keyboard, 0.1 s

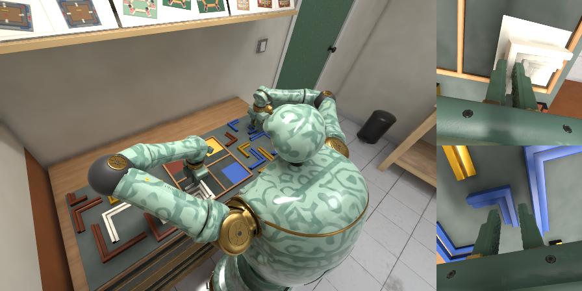R 263 720 883, 0 100 -1, 60 -1 -80, 24. L -48 695 467, 0 100 0, 60 0 -80, 9. Base. Camera 773, 5 71 70, 100 -7 0

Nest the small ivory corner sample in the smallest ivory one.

R> s1 L> d1 k2 l1 x9
